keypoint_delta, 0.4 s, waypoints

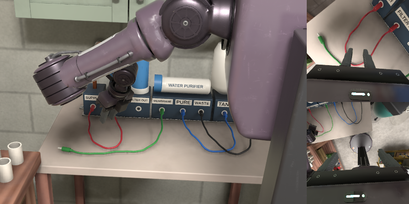R 293 98 955, 0 100 0, 99 0 -14, 110. L -126 596 1079, -30 91 30, 70 0 71, 28. Base. Camera 686, 2 44 90, 100 -4 0

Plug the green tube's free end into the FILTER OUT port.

R500500500500500501500500500 L405513452457500471493499449 B500500500
